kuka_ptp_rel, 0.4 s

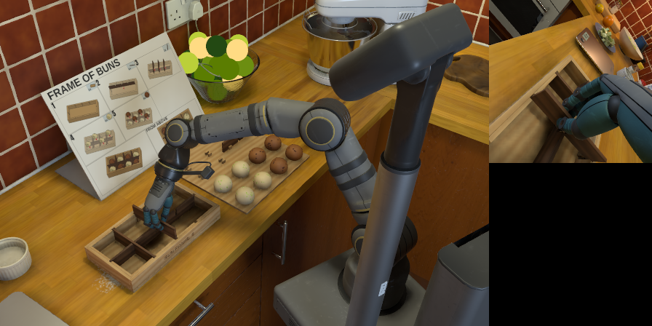R joints -12 33 30 83 22 57 -88, 396 352 63, 6 0 -100, -39 92 -2, 2, tips 13 31 104, 20 45 105, 6 45 105. Torso joints 524. Base. Camera -422 614 927, 67 -39 -63, -51 -86 0

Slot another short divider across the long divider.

PTP_REL {A1 0.04, A2 -0.38, A3 0.04, A4 0.65, A5 0.01, A6 -0.62, A7 -0.17}
GRIP(0.4)
